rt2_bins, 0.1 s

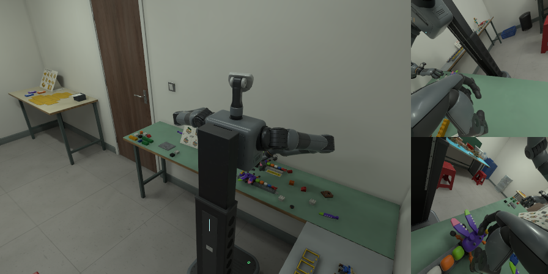R 354 -13 891, -1 0 -100, -40 92 0, 14, tips 17 25 108, 26 68 109, 6 44 75, -13 40 67. L 395 519 925, -1 -2 -100, 58 81 -2, 13, tips 17 -26 108, 26 -67 109, 6 -44 75, -13 -41 67. Base. Camera -986 -601 1889, 70 54 -46, 61 -79 0

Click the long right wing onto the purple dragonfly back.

0 128 104 128 128 127 138 217 128 128 128 128 128 128 128 128 128 128 128 128 128 128 128 128 128 128 220 128 128 128 128 128 128 128 128 128 128 128 128 128 128 128
